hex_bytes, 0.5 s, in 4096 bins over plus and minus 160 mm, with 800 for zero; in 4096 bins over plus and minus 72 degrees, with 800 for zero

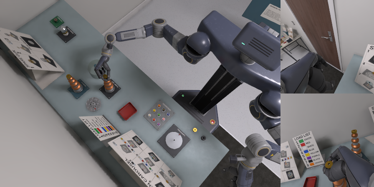R -198 1105 474, 36 54 -76, -91 1 -42, 0, tips 15 37 122, 18 48 122, 6 48 64, -10 41 57, -21 41 52. L 378 975 -57, -34 94 -8, -21 0 98, 32, tips 16 -14 124, 15 -79 125, 6 -43 74, -10 -40 66, -21 -39 59. Base. Camera 1300, 0 94 33, 100 0 0

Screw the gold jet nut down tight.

8088217F86CC8078C3FFD80C7FA8018008008008008008008058167FA7FC80B7F28027FC803800800800AA0800800800800800800800800800800800800800800800800800800
